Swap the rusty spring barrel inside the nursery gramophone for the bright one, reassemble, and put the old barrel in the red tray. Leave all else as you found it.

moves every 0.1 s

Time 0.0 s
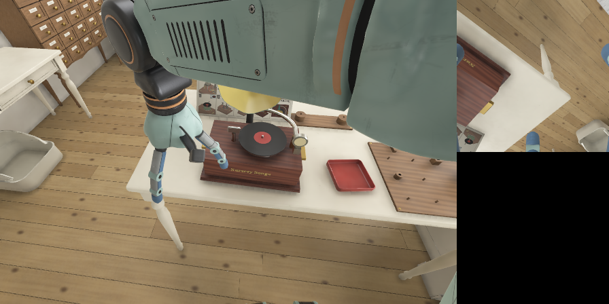C549 R479585319499600500400499495142t500418647i571541647m429541647e542512260 E497549

hold
E490503
E468511
E445519
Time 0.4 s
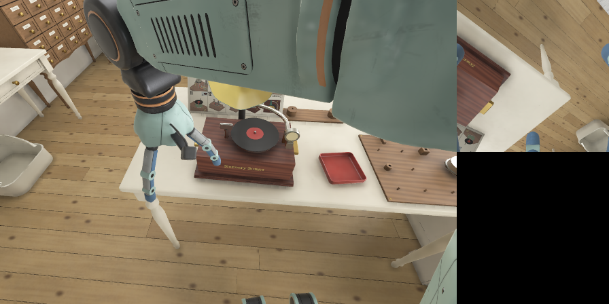C550 R473585318499600500401499488142t500418647i571541647m429541647e540512263 E493550

E436522
E450517
hold
hold
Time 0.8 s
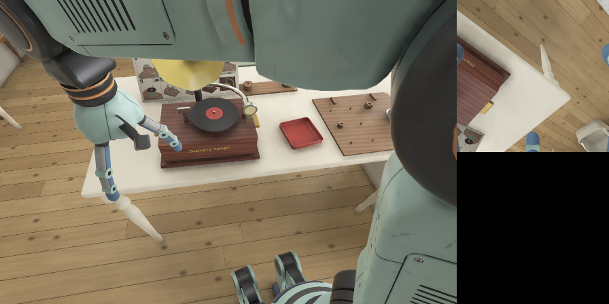C554 R457584311499600500405499468142t500418647i571541647m429541647e533511271 E481554

hold
hold
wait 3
R500498500
R500492500e500493499
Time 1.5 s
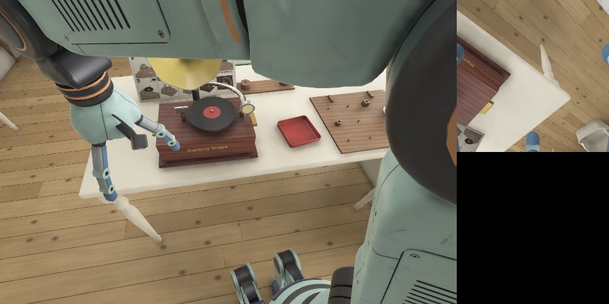C554 R456583311499600500405499467142t500418647i571541647m429541647e533511271 E481554

R500486500e500485499
R500481500e499480498
R500476500e500480498
R500474500e500480499
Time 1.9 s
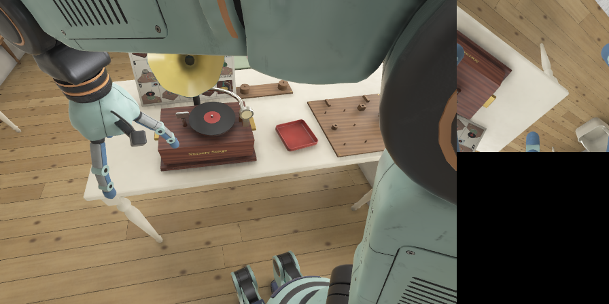C554 R456582312499600500406499467142t500418647i571541647m429541647e533510272 E481554

R500477500e500480499
R500480501e500480499
R500480501e500480499
R499479501e500479499
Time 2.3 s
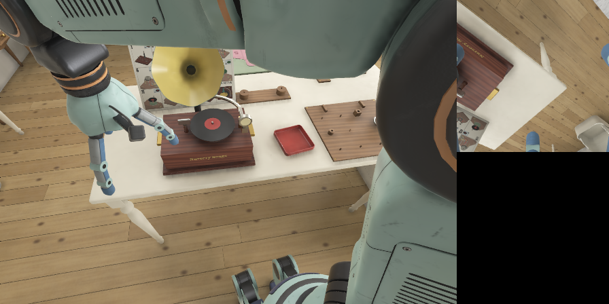C554 R456581312499600500405499467142t500418647i571541647m429541647e532510272 E481554

R499479500e500479500
R500479500e500478499
R500479501e500478499
R500479501501500500500e500477499
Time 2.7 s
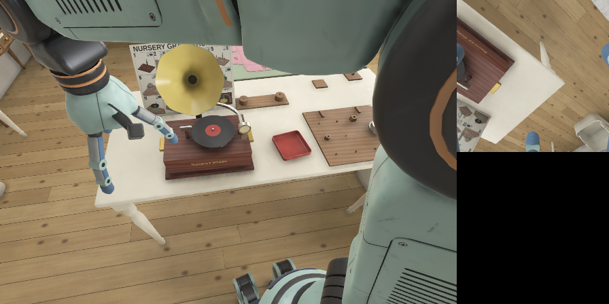C554 R455581313499600500406499467142t500418647i571541647m429541647e532510272 E481554

R500480500e500476499
R500481500e499475499
R500484500e498475500
R500489500499500500500e498477500
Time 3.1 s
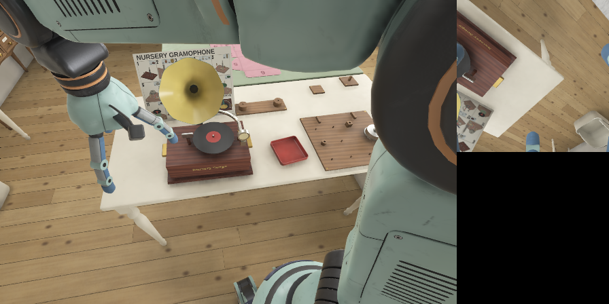C554 R455582314499600501406500467142t500418647i571541647m429541647e531509273 E481554

Re498487500
R501501499
hold
hold
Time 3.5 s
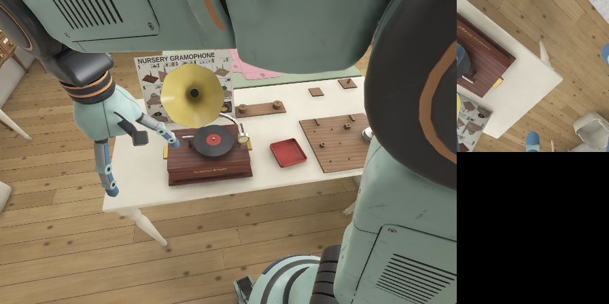C554 R455585313499600500406499467142t500418647i571541647m429541647e531509273 E481554

hold
hold
B506500496
B518499489
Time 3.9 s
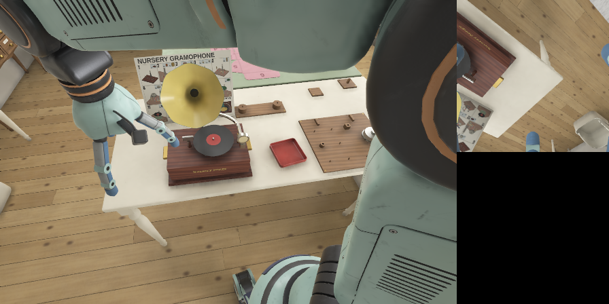C554 R455584314499600500406499467142t500418647i571541647m429541647e531509273 E481554

B534497479
B547495471
B554494467
B555495466
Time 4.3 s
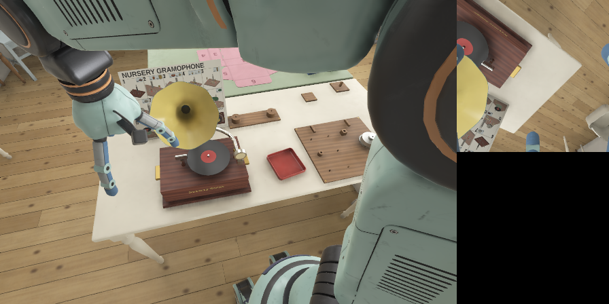C554 R455584313499600500406499467142t500418647i571541647m429541647e531509272 E481554

B551495468
B540496475
B526498483
B510499493
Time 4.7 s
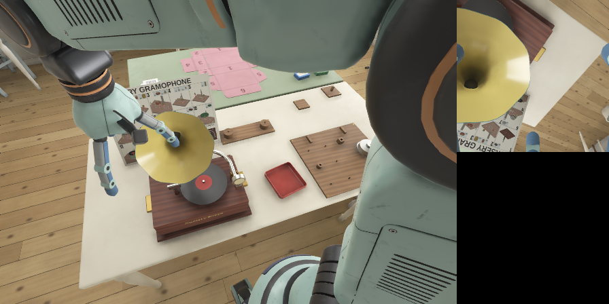C554 R455585313499600499406499467142t500418647i571541647m429541647e532509271 E481554

hold
hold
hold
hold
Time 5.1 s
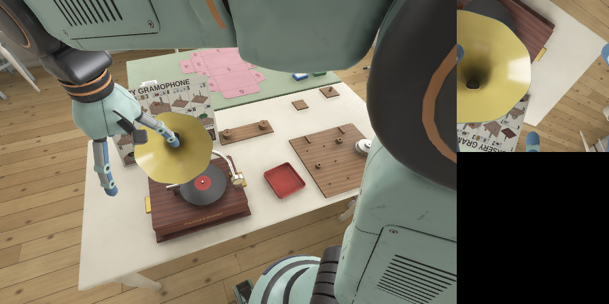C554 R455584313499600500406499467142t500418647i571541647m429541647e531509273 E481554

hold
hold
hold
E507500
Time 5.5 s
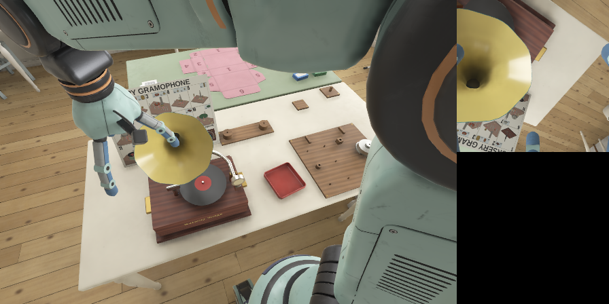C554 R455584313499600500406499467142t500418647i571541647m429541647e531509273 E481554

E524500
E542500
E545500
hold
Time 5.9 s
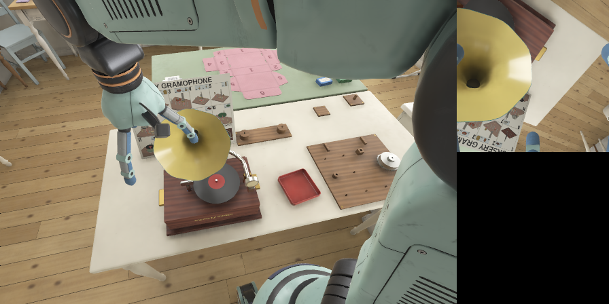C554 R466584319499600500402499480142t500418647i571541647m429541647e536509269 E489554

hold
hold
hold
hold
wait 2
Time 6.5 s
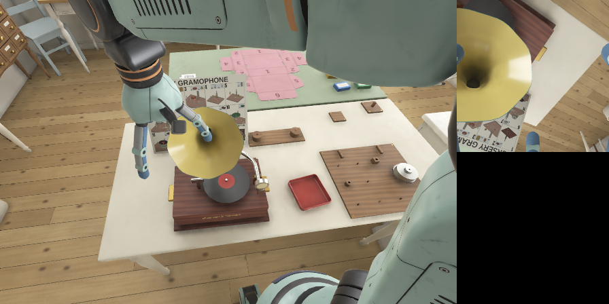C554 R471584321499600500401499486142t500418647i571541647m429541647e538509267 E492554

R494492505498502501500t500508500i493496500m507496500
R486483511495504503500t500512500i490494500m510494500
R481476521491507506500t500511500i490495500m510495500
R479471531488509508500t500508499i491495499m509495499
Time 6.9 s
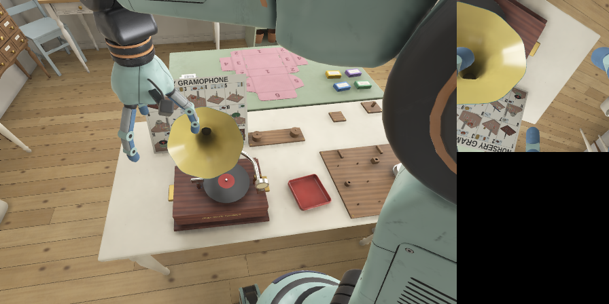C554 R466578326495600493401494492125t500429647i561535647m439535647e533511272 E492554

R485474542486511509500t500506500i491495500m509495500
R493482550484512510500t500505500i491494500m509494500
R505494555482514512500t500506500i490494500m510494500
R515505556481515513500t500507500i490494500m510494500
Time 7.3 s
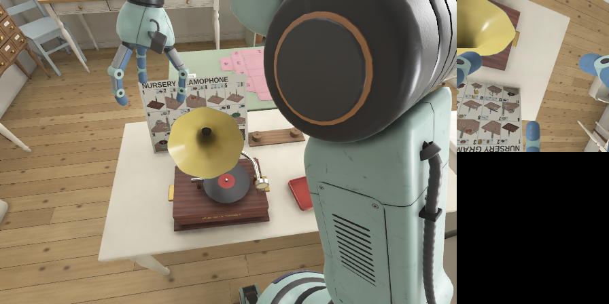C554 R462569345477593472403480512104t500437647i551529647m450529647e526522292 E492554

R522516553481516513500t500508500i490494500m510494500
R526524547480516513500t500508500i490494500m510494500
R528531541480516514500t500508500i490494500m510494500
R530536537479517514500t500508500i489494500m511494500
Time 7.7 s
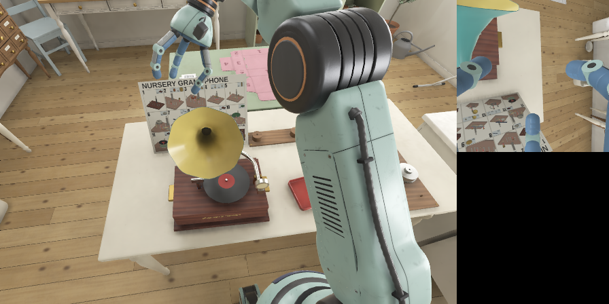C554 R472578365452575455414470542079t500446647i539522647m461522647e532537312 E492554

R530540531479517514500t500508500i491495500m509495500
R530545526479517514500t500511500i495497500m505497500
R528547520480516513500t500512500i497498500m503498500
R527550514481515513500t500511500
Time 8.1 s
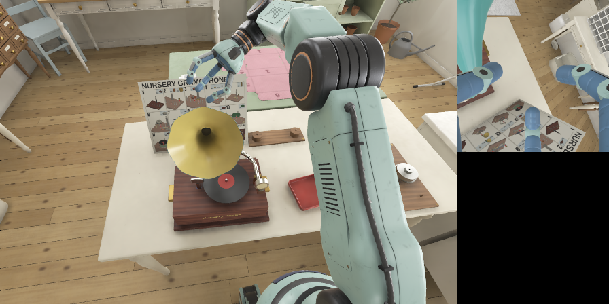C554 R484596377427547450434473570058t500459647i531518647m469518647e542549324 E492554

R526552509481515512500t500510498i485492495m515492495
R524552505482515511500t500504500i499500500m501500500
R521555500482514511500
R518554495484512510500
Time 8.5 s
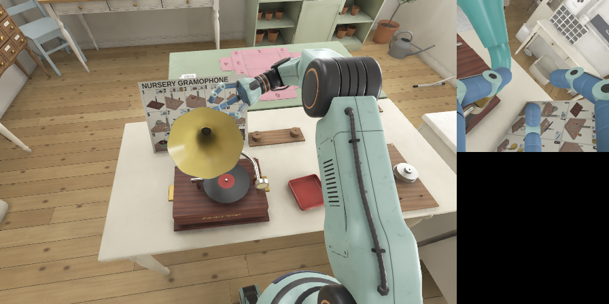C554 R494619380411519459456486589046t500467646i526515646m474515646e551562332 E492554

R516552492486511509500
R513548489488510508500
R509537490491507505500
R505525492495504503500
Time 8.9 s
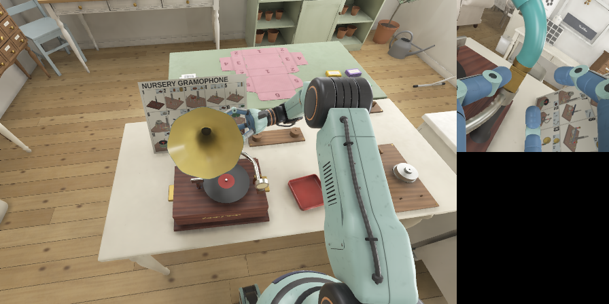C554 R499638377404502471471498596051t500466647i529517647m471517647e556574336 E492554

R502513495
R501504498499500500500
hold
hold
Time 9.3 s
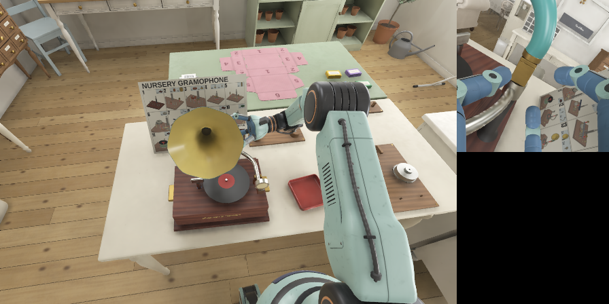C554 R500642376404500472472500596051t500466647i529517647m471517647e557576336 E492554

R490498498
R481497496
R474497494
R472498493
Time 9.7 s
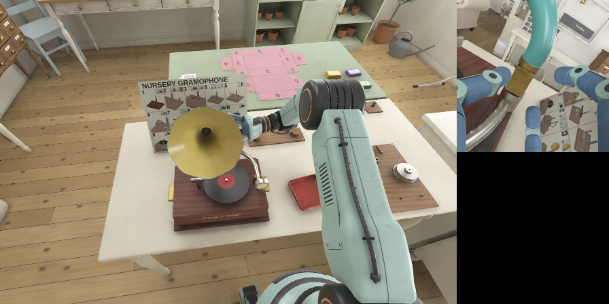C554 R493641374404500472472500596051t500466647i529517647m471517647e553574336 E492554

R476499493
R482499495
R490500497
hold
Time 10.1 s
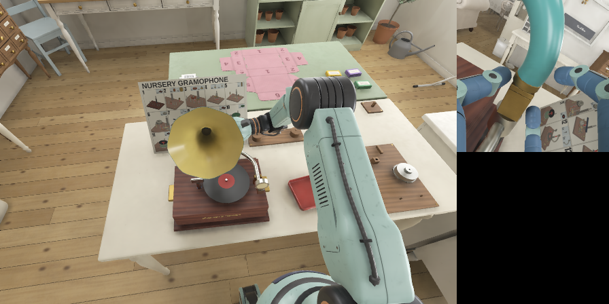C554 R485640372404500472472500596051t500466647i529517647m471517647e548573335 E492554

R500500500
hold
Rt500505500i495497500m505497500
hold
Rt500505500m505497500
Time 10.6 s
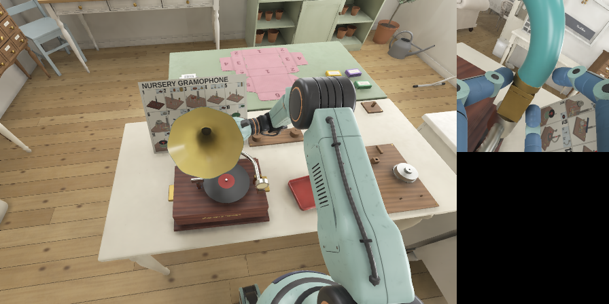C554 R485640372404500472472500596044t500469647i526515647m474515647e548573335 E492554

Rt500500499i495497500m505497500
Ri495497500m505497500
Ri495497500m505497500
Ri495497500m505497500
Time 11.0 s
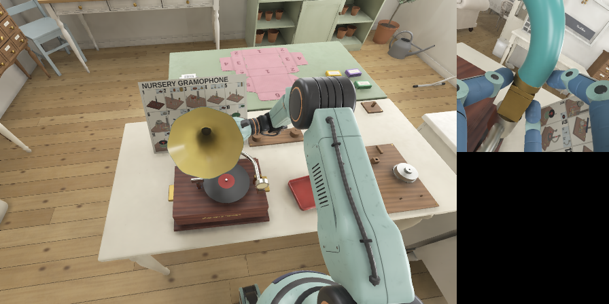C554 R485640372404500472472500596036t500469646i520512647m480512647e548573335 E492554

Rt500500501i495497500m505497500
Ri495497500m505497500
Ri495497499m505496499
Ri499499499m506496499
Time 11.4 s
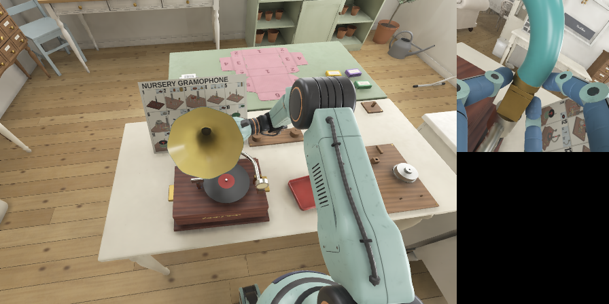C554 R485640372404500472472500596030t500468647i516510647m484510647e548573335 E492554

Rt500500499
Rm505496499
Rm505496499
R500499499m505495499
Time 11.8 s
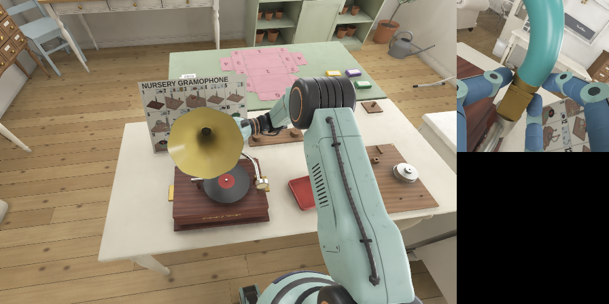C554 R485640372404500472472500596028t500468646i516510646m489509648e548573335 E492554

Rm505495499
Rm506494499
hold
hold
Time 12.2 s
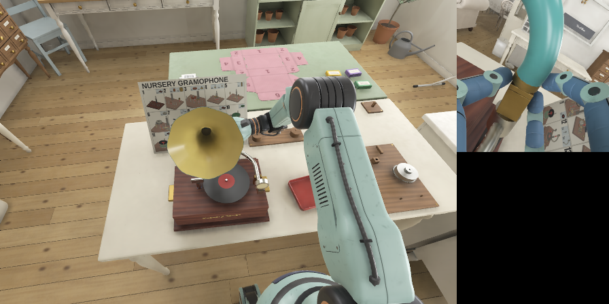C554 R485640372404500472472500596026t500468646i516510646m491508649e548572335 E492554

Rt500516495i481488489m521485484
Rt500532485i465479471m536476463
Rt500541474i459475455m540472446
Ri465476461m535473451
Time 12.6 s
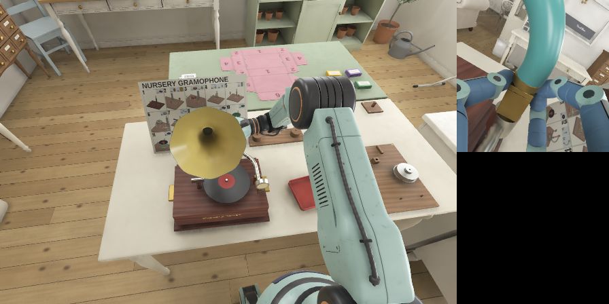C554 R485640372404500472472500596014t500472645i507507642m500507644e548573335 E492554

Rt500539475i464476459m535473451
R502497500t500538476
R502487500500500500500
R501476500
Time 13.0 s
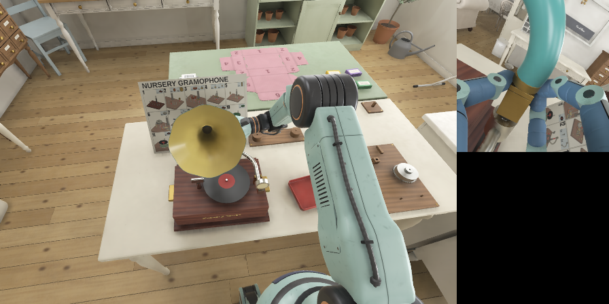C554 R485637371404500472472500596014t500472645i508507643m500507644e548571335 E492554

R499468500502499500500
R494466499506498501500
R477465496517496502500
R458466493528493504500
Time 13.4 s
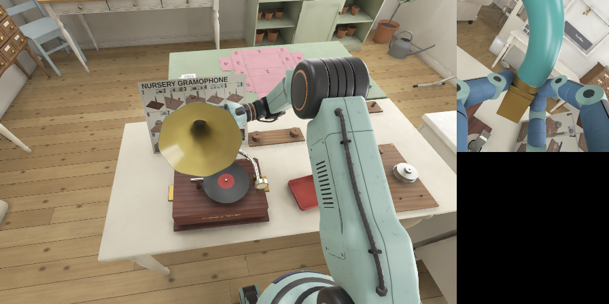C554 R477622370405504468468481593014t500472645i508507643m500507644e545560330 E492554

R446469492537490507500
R443473492542488510500m536473451
R441477491546488513500
R441481490547488515500
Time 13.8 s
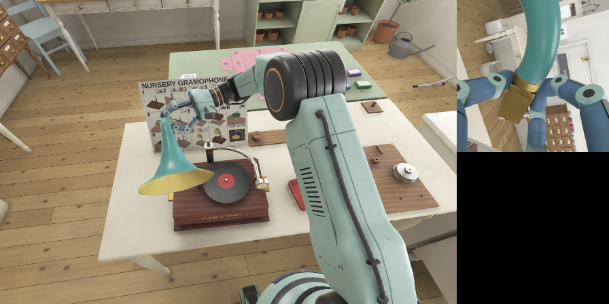C554 R452612366411513457463424553014t500472645i509507643m500506644e532555325 E492554

R440485490546488518500
R440490491545488520500t500539476
R438498491544488522500
R439507490542488523500
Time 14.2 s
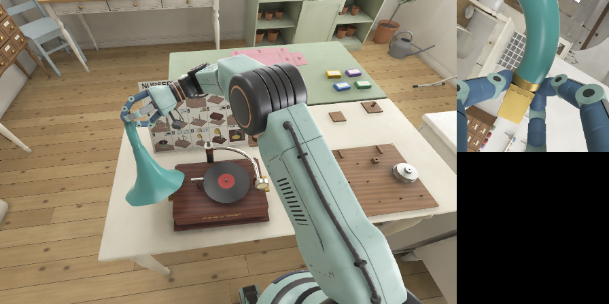C554 R426609361414517451488402486014t500472645i509506643m501506644e518559322 E492554

R446523492537489523500
R457536494531491521500
R475538497521494516500
R491529499512497510500
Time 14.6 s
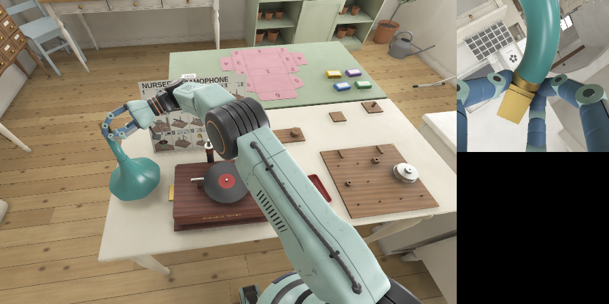C554 R410622358416515447518417448014t500472645i509506643m500506644e507579324 E492554

R499517500506499505500
hold
R501501500
hold
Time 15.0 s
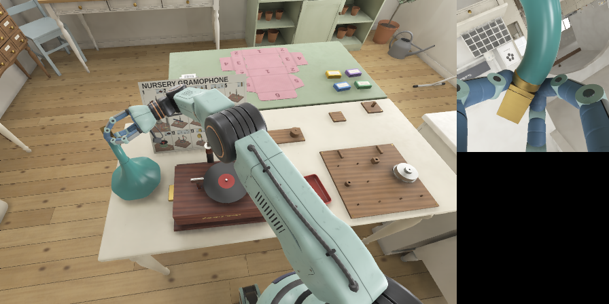C554 R410625358416514447521419445014t500472645i509506643m500506644e506583324 E492554

hold
R500502500499500499500
R500505501498500499500
R500506501
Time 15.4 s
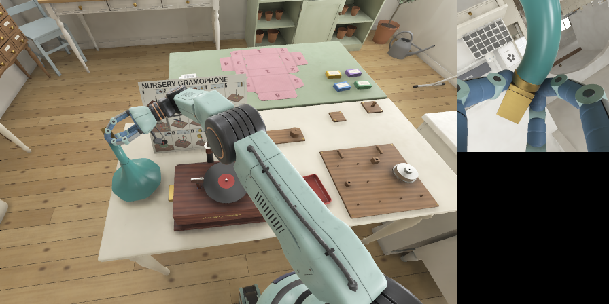C554 R410627359416514447520418446014t500472645i509506643m500506644e506584324 E492554

R501505500498501499500
R501504500
R501505500
R500506501498500500500
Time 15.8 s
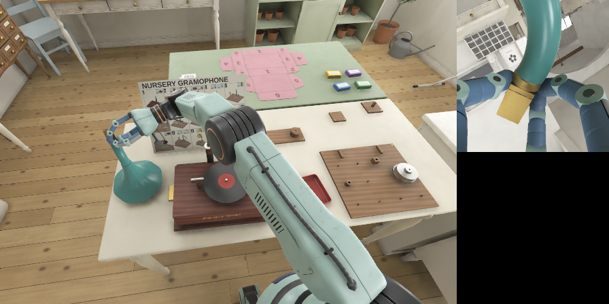C554 R410629359416514448519417447014t500472645i509506643m500506644e506585325 E492554

R500505501
R500505500498500499500
R501505500
R501505500
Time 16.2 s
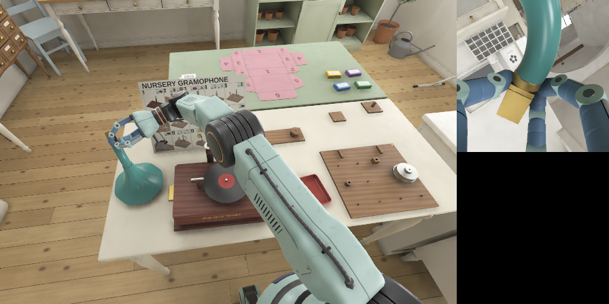C554 R411631359416513447518416449014t500472645i509506643m500506644e506588325 E492554

R500505500499501500500
R500505500
R500506500498500499500
R501506500
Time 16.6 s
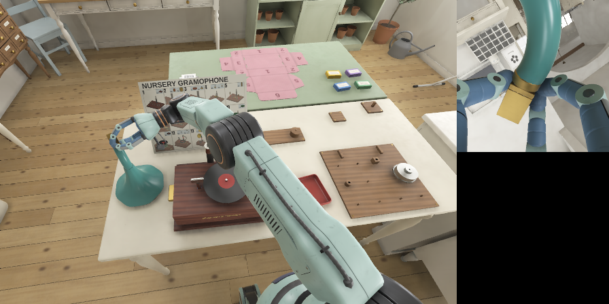C554 R411634359416513447518415451014t500472645i509506643m500506644e506590325 E492554

R500505500
R500504500
R500505500
R500505500
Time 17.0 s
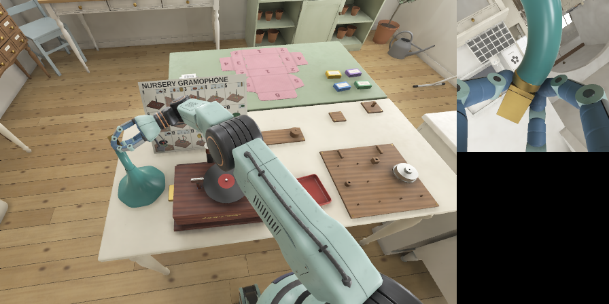C554 R410636359416513447518415451014t500472645i509507643m500506644e506592325 E492554

R501505500
R500500500
hold
hold
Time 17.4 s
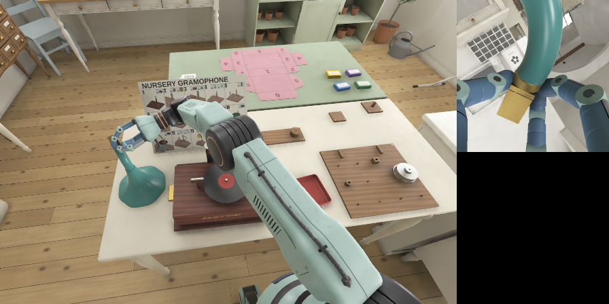C554 R410636359416513447518415451014t500472645i509507643m500506644e506592325 E492554

hold
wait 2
Rt500531484i469481472m530478466
Rt500511496i488492493m512491491
Rt500499500i501500500m499500500
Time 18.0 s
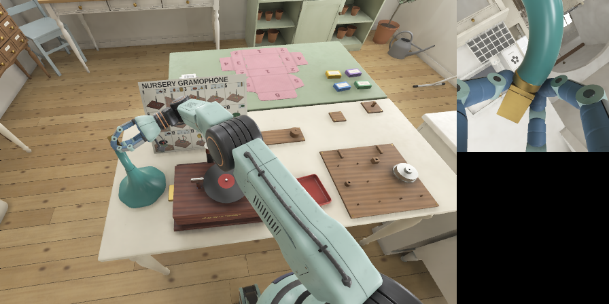C554 R410636359416513447518415451015t500472645i509508643m500507645e506592325 E492554

R500500500t500497500i502501500m498501500
Rt500495500i503501500m496502500
R502500501t500487501i515507502m479508501
R513498508t500487501i516507502m472512500
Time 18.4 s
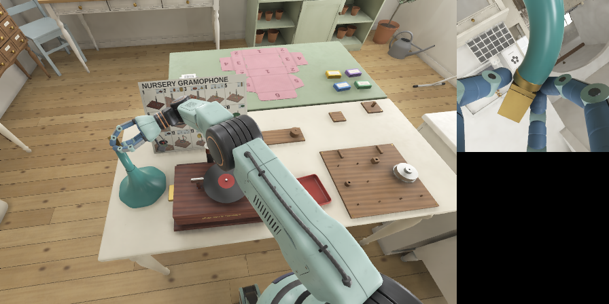C554 R411636359416513447518415451027t500465645i514511644m493510645e506592326 E492554

R524496516499500500500t500494501i515507502m471510500
R529495518t500503500i508503501m486504500
R527496516t500508501m496500501
R516498510t500507500m502498501
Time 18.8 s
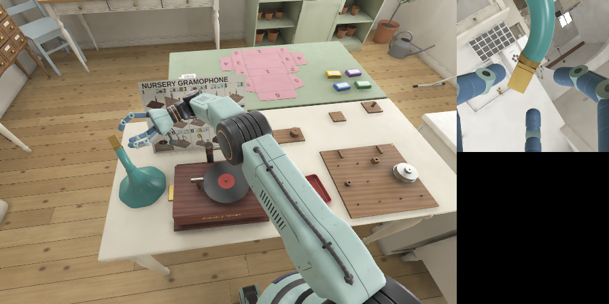C554 R422634366416513447517414452056t500462646i528517646m469519646e512592329 E492554

hold
hold
hold
R501497499496501492500t500505500i495497500m505497500
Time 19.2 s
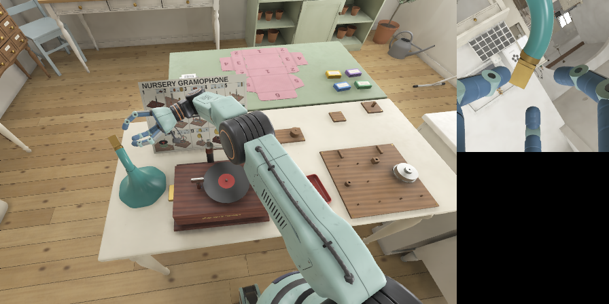C554 R423634367416513447517414452052t500466646i529516646m471517647e513592329 E492554

R504494498491503483500t500511500i490494500m510494500
R507493494485505475500t500511500i491495500
R510496490481507469500t500510497i487493495m513492495
R513499486480509466500t500503500i498499500m503498500
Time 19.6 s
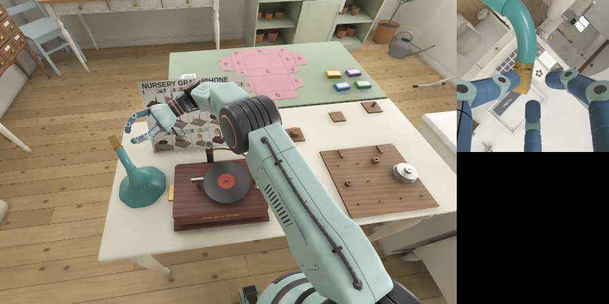C554 R426633365420530449483406471028t500477646i519511646m481511646e513578327 E492554

R517502484480511464500t500512495i484491492m516491492
R520504483481513463500t500499501i503502502m497502502
R522505483483515464500t500509496i488493494m513493494
R524506483485517464500t500494503i508505504m492505504
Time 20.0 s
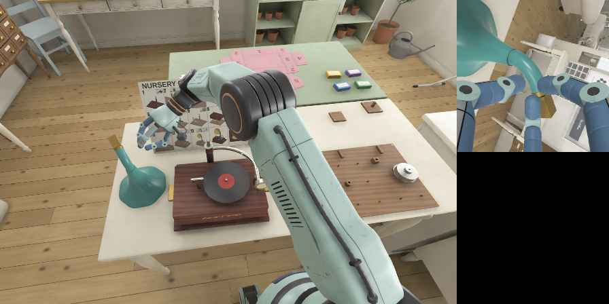C554 R435635358433556451434425505014t500483644i512507643m488507644e515560321 E492554

R526507484487520464500i507504503
R528506485489522465500
R530505486491523466500
R530503488494525467500
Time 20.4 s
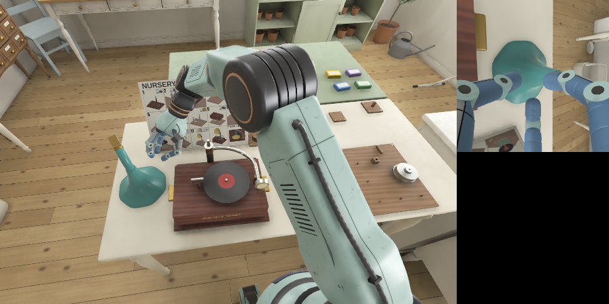C554 R448639351453578458414470541027t500478646i518511646m482511646e516546314 E492554

R531502489497528468500
R531500489501530471500
R531497489504530473500
R531494489506532475500
